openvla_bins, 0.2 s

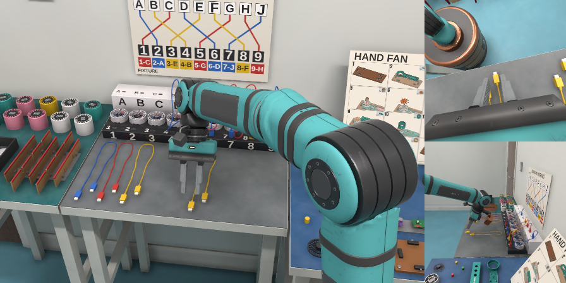R -52 115 1113, -6 99 15, -99 -8 11, 24. Base. Camera 1607, 0 -81 -59

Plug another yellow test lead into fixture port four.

128 128 128 128 128 128 55 128 128 128
